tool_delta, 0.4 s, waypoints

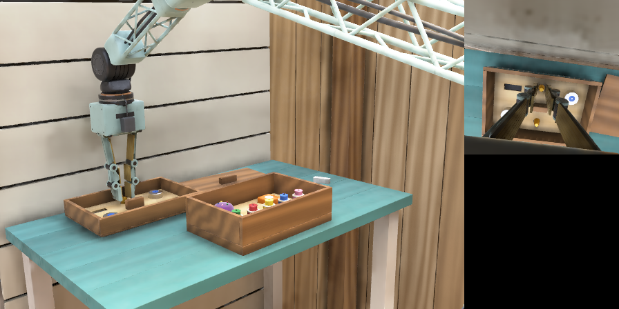R -303 432 1367, 0 100 0, 76 0 65, 24. Base. Camera 484, -1 24 97, 100 2 0

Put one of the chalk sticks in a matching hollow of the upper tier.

R473531457501500483500 B500500500
